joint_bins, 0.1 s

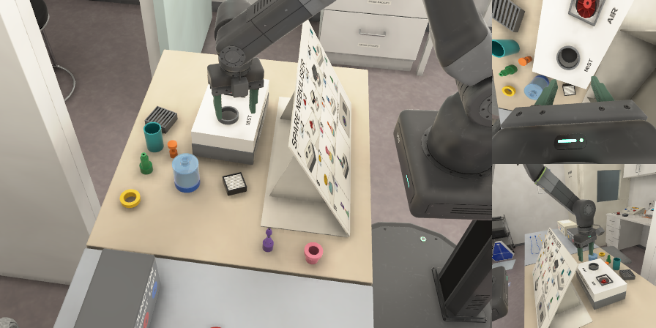R joints 1 43 89 0 47 73, 549 -75 947, 0 0 -100, -96 -29 0, 66. Torso joints 524. Base. Camera 511 755 1737, 1 -65 -76, -100 -3 1

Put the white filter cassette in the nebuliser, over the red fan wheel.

119 132 130 129 122 135 153 128 128 128 128
